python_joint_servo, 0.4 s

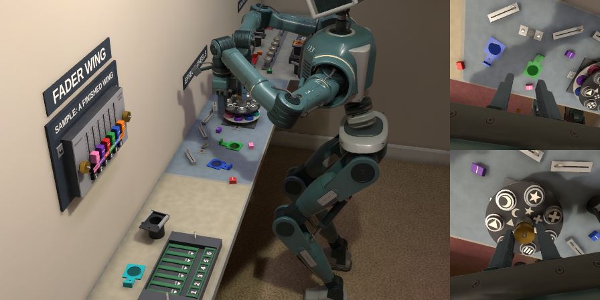R joints 102 -5 -87 88 -78 93 -118, 353 118 964, 0 0 -100, 51 -86 0, 35. L joints 114 75 -89 114 -74 109 -136, 367 351 1024, 0 0 -100, 5 -100 0, 36. Torso joints 314. Base. Camera -32 1954 1885, 20 -83 -53, -97 -24 0
right.servo_j([1.782, -0.087, -1.516, 1.528, -1.359, 1.614, -2.055])
right.gripper.move(0.035)
left.servo_j([1.982, 1.309, -1.556, 1.984, -1.299, 1.897, -2.367])
left.gripper.move(0.036)
torso.move(0.314)
base.move(0.000, 0.000, 0.000)

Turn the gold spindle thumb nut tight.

right.servo_j([1.782, -0.087, -1.517, 1.527, -1.358, 1.614, -2.052])
right.gripper.move(0.027)
